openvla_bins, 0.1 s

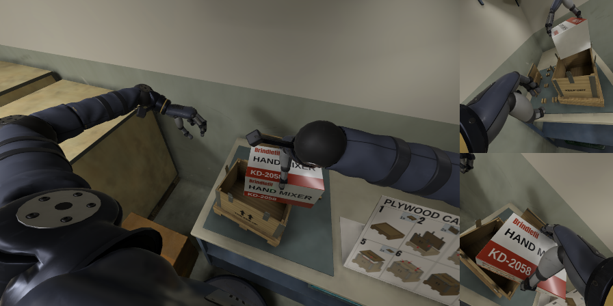R 149 37 485, 0 67 75, 23 -73 65, 96, tips 15 -19 120, 21 114 119, 4 114 121, -12 114 117, -27 105 101. L -131 -73 667, 34 74 58, -94 27 20, 33, tips 15 -23 124, 24 -71 125, 7 -71 125, -10 -40 66, -22 -39 60. Base. Camera 734, 0 -67 -75

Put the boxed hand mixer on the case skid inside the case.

121 127 132 128 136 137 255 128 128 128 128 128 128 128 128 128 128 128 128 128 128 128 128 128 128 128 128 128 89 128 128 128 128 128 128 128 128 128 128 128 128 128 128 128 128 128 128
